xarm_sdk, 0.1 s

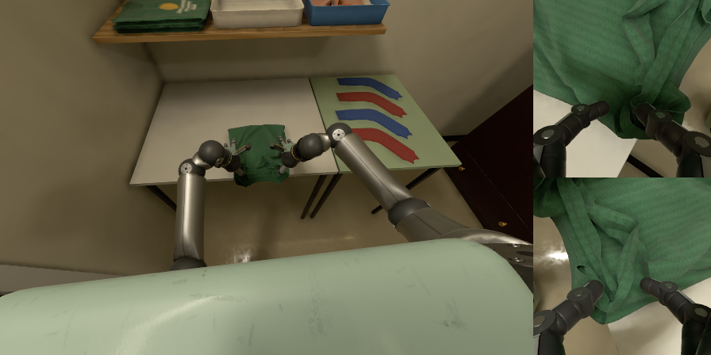R 574 -110 824, 41 33 -85, 90 -32 31, 36, tips 0 -28 145, 23 101 131, 0 25 146, -23 101 131. L 581 53 822, 42 -27 -87, -88 -33 -33, 25, tips 0 22 144, 23 -101 130, 0 -20 146, -23 -99 132. Base. Head -6 59. Camera 122 -8 1457, 51 -6 -86, -11 -99 0
right.set_servo_cartesian([573.7, -110.2, 824.3, 160.1, -25.2, 79.4])
right.set_gripper_position(239)
right.move_thumb(0.0, -27.7, 144.5)
right.move_index(23.0, 100.9, 130.8)
right.move_middle(0.0, 25.5, 146.3)
right.move_ring(-23.0, 100.8, 130.9)
left.set_servo_cartesian([581.5, 52.9, 821.7, -159.0, -22.0, -77.7])
left.set_gripper_position(169)
left.move_thumb(0.0, 22.5, 144.1)
left.move_index(23.0, -101.4, 129.9)
left.move_middle(0.0, -20.2, 145.8)
left.move_ring(-23.0, -99.5, 132.0)
base.move(0.0, 0.0, 0.0)
head.move(-6.3, 58.8)

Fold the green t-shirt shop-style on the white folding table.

right.set_servo_cartesian([573.0, -106.4, 818.3, 162.6, -27.0, 77.3])
right.set_gripper_position(242)
right.move_thumb(0.0, -28.0, 144.5)
right.move_index(23.0, 103.1, 128.6)
right.move_middle(0.0, 25.8, 146.4)
right.move_ring(-23.0, 103.1, 128.6)
left.set_servo_cartesian([580.9, 48.2, 815.7, -160.6, -23.1, -75.6])
left.set_gripper_position(200)
left.move_thumb(0.0, 24.3, 144.9)
left.move_index(23.0, -102.3, 128.8)
left.move_middle(0.0, -23.4, 146.6)
left.move_ring(-23.0, -102.7, 128.9)
base.move(-0.2, 0.0, 0.0)
